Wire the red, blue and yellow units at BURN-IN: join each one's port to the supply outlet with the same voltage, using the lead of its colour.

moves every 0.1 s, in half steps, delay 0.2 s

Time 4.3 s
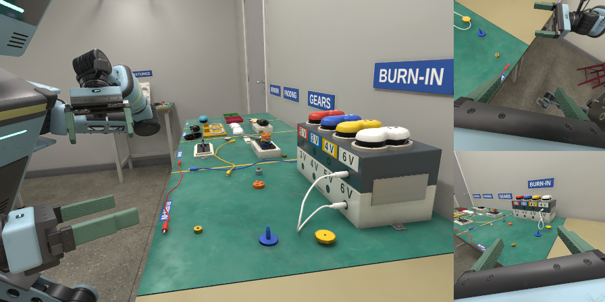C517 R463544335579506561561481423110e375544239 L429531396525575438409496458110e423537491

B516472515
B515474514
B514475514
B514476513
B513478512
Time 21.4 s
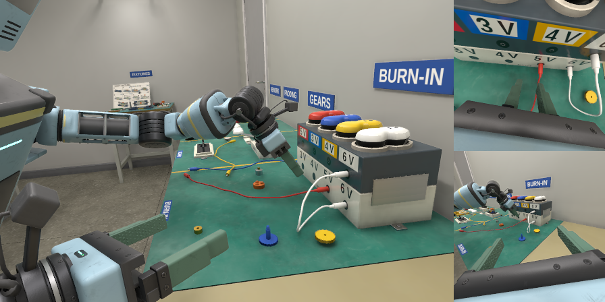C517 R487544321571506570570481431110e411544214 L538562413556582494490500401030e441539452

L433482566500538500500
L437484560500538500500
L447488552500538500500
L456494543500538500500
L464498534500536500500
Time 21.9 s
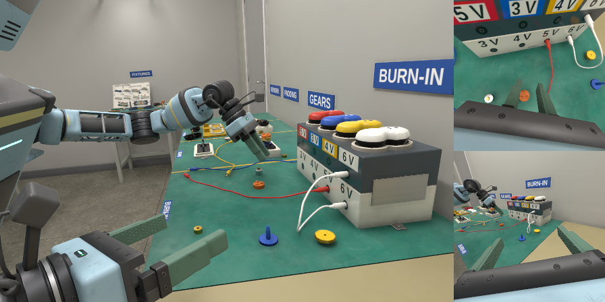C517 R487544321571506570570481431110e411544214 L520558430552582475456501410030e425540473

L470502529499536502500
L475504525499536502500
L476506523501536503500
L475506522502536501500
L475506522502538501500
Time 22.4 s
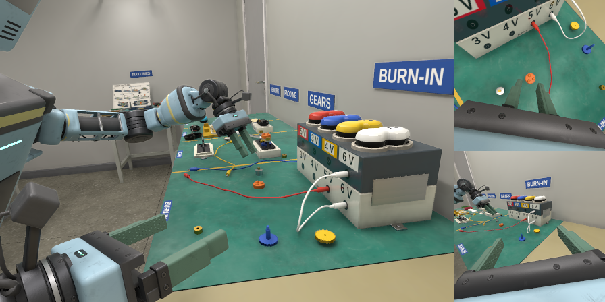C517 R487544321571506570570481431110e411544214 L511559437540582459428500430030e419540478

L476506523502536501500
L477506526502536501500
L476508530502536501500
L477512533501536503500
L479514537501536503500
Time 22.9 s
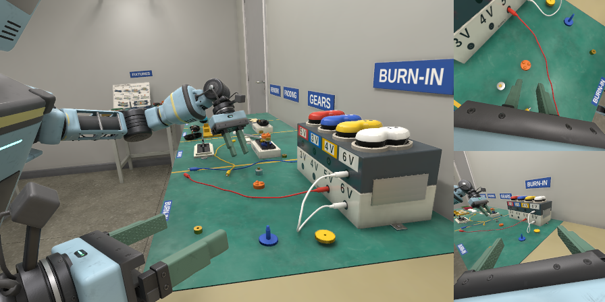C517 R487544321571506570570481431110e411544214 L505560444523583449409501459030e419539479

L480514539502538501500
L481514542503538499500
L482516540500534500500
L483520539500532500500
L485526528502528501500
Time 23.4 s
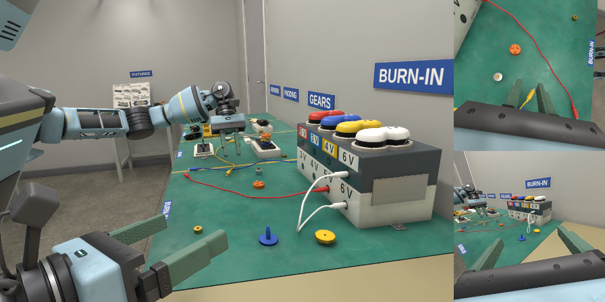C517 R487544321571506570570481431110e411544214 L499564455504583445400500493030e422536477

L487532518502524501500
L490534508502516501500
L493534500503508499500
L496528495
L499520494500500500500
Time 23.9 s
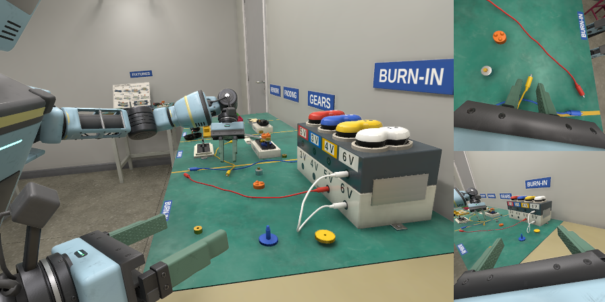C517 R487544321571506570570481431110e411544214 L496573459493584446401500512030e424537475

hold
L501502498
L500500500
hold
L500500500500500500495
L499502497500504500500
L500504496500510500500
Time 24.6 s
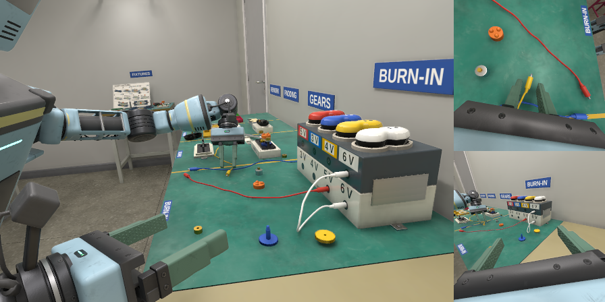C517 R487544321571506570570481431110e411544214 L496575459493584446401500512029e424539475

L500504496500512500500
L499504494500512500500
L499506494500512500500
L499506494500512500500
L499506497500508500500
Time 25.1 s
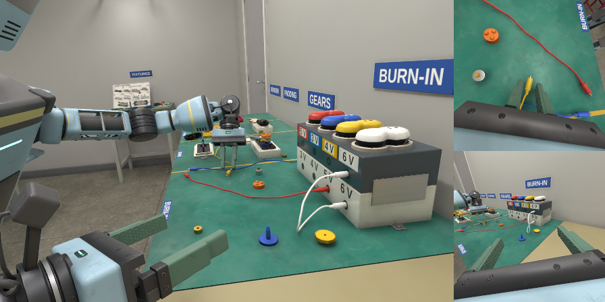C517 R487544321571506570570481431110e411544214 L495576457488584447402500521025e426538472

L500510500
L500510500
L500510500
L500510500
L500512500
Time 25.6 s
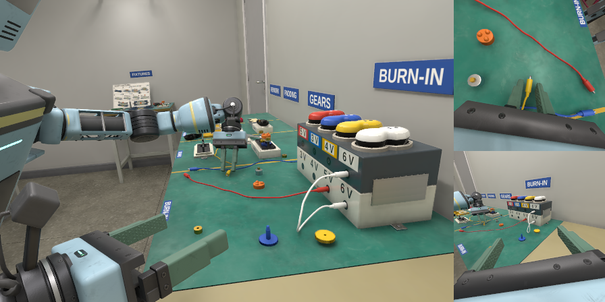C517 R487544321571506570570481431110e411544214 L495578457486584447403500525025e427539471

L500512500
L500500500
hold
hold
hold
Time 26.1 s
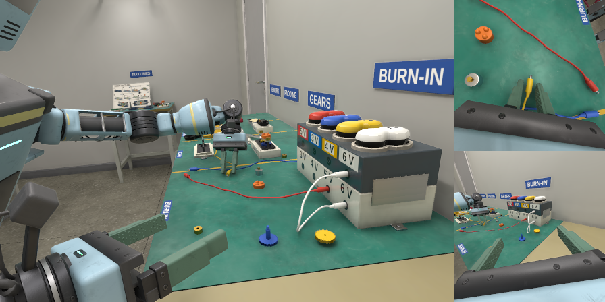C517 R487544321571506570570481431110e411544214 L495580457486584447403500525025e427539471

hold
hold
L500500500500500500475
hold
hold
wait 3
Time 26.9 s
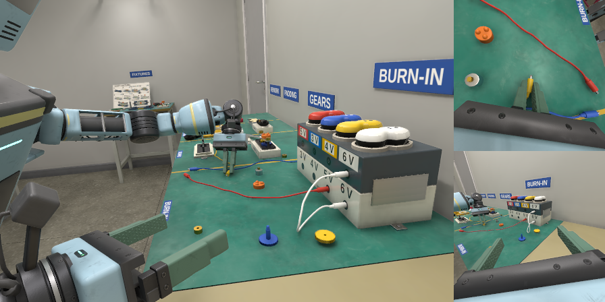C517 R487544321571506570570481431110e411544214 L495580457486584447403500525011e427539471

L502494501
L501488503
L503478499500498500500
L503466495500496500500
L504454482500492500500
L506444468498486499500
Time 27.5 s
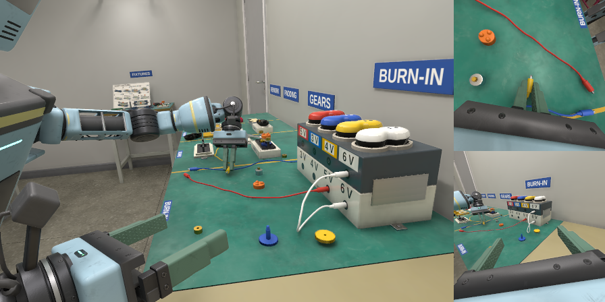C517 R487544321571506570570481431110e411544214 L496575457487584447403500524011e428537471

L505438451497482501500
L506434438497478501500
L507432424497474501500
L506430419497472501500
L505430416497472501500
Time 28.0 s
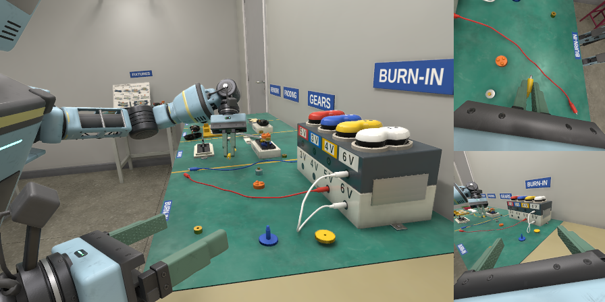C517 R487544321571506570570481431110e411544214 L498558442497583445400500506011e425535474

L505432416497472501500
L505432416496472500500
L506432419497472501500
L503430419497472501500
L498428421500472500500
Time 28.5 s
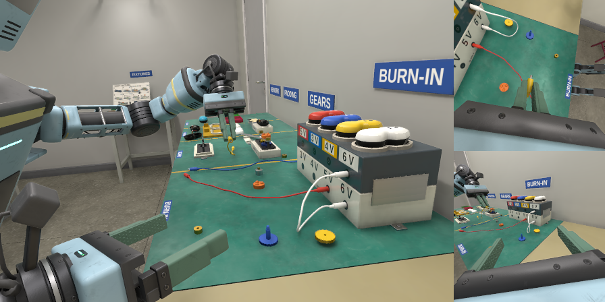C517 R487544321571506570570481431110e411544214 L499539419512582444402500479011e429532472

L494426423500472500500
L490424425500474500500
L486424432502474501500
L482422434503474502500
L479422435503474502500
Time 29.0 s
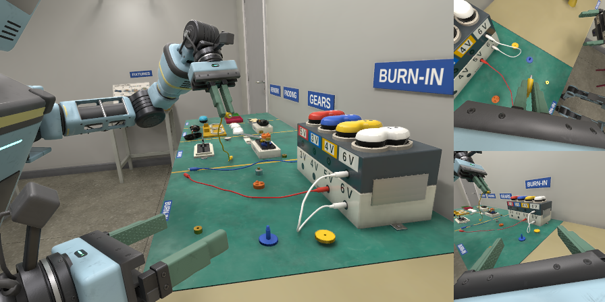C517 R487544321571506570570481431110e411544214 L497519399525583450411500455011e436521464

L480428438502474504500
L489442450502472504500
L501464465502472501500
L516492486502472501500
L527516505502472501500
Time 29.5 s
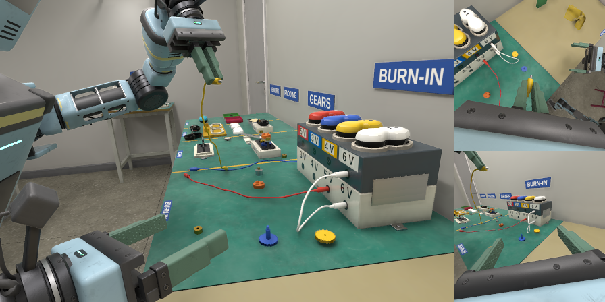C517 R487544320571506570570481431110e411544214 L494502384535585460425499433011e441507454

L540542523500472500500
L549564538500470500500
L556576547500470500500
L558578550499470497500
L558580550499470497500
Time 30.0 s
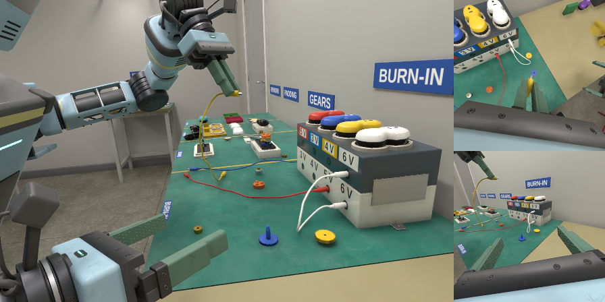C517 R487544321571506570570481431110e411544214 L505514391544585471447499415011e441512456

L556580549501470498500
L556580549501470498500
L556578549501472498500
L558578550500472500500
L558580550501470498500
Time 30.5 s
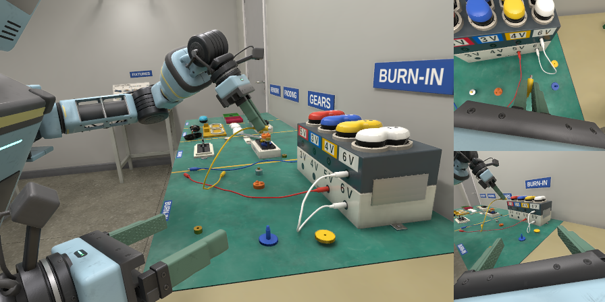C517 R487544321571506570570481431110e411544214 L521536405552584485472500404011e440523459

L556580549501470498500
L554578546501472498500
L552574542501474498500
L548572537501478498500
L540562527499484497500
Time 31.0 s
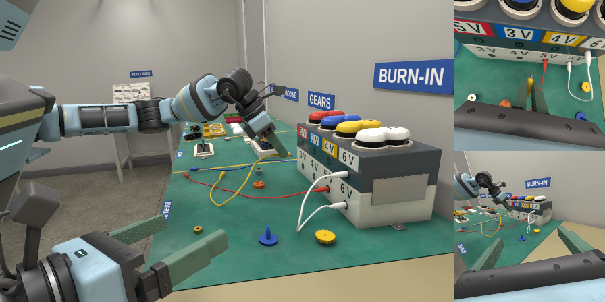C517 R487544321571506570570481431110e411544214 L537558418554584500500500400011e441531455

L532556520501488498500
L526544511500492500500
L518532504
L509520501
L504512500
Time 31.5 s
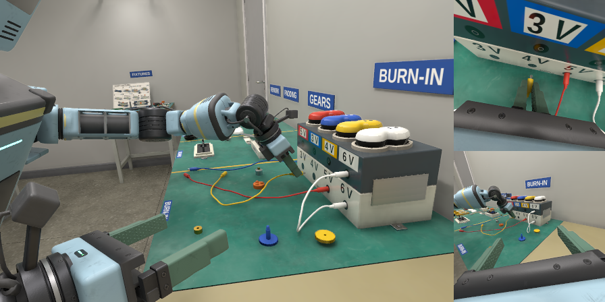C517 R487544321571506570570481431110e411544214 L545572423554584505510500400011e444535448

L503506499
hold
hold
hold
hold
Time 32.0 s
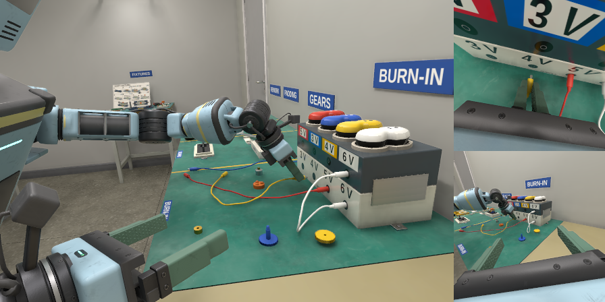C517 R487544321571506570570481431110e411544214 L546574423554584505510500400011e444536448

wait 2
L502498501
L506498501501500498500
L509500501
L509502501501498498500
L509500501
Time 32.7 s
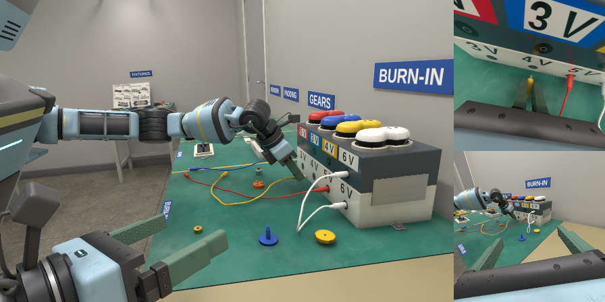C517 R487544321571506570570481431110e411544214 L547574424555584505510500400011e444536447

L511500502499500497500
L512500500
L509500501
L509498501
L509500501
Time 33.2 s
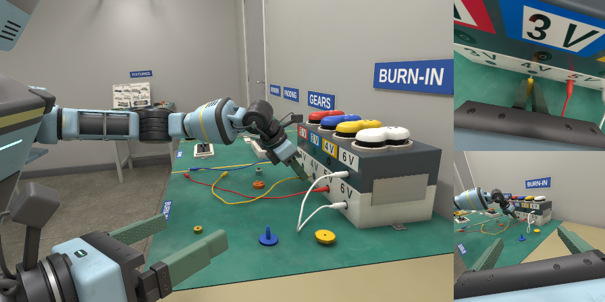C517 R487544321571506570570481431110e411544214 L549574424556583506510500401011e445535444

L509502501
L509500501
L512500500
L513500501
L513500501
